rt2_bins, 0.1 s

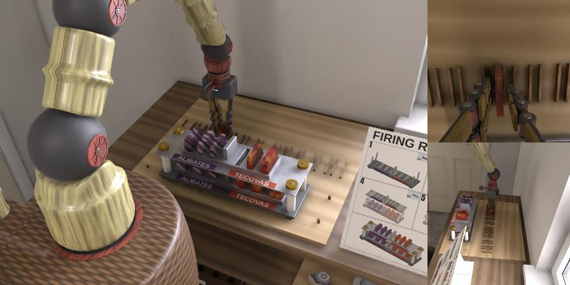R 647 33 59, 0 0 -100, -3 -100 0, 23. Base. Camera -388 -516 956, 67 38 -63, 44 -90 -8

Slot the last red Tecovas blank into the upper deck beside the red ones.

0 128 128 128 128 128 128 255 128 128 128
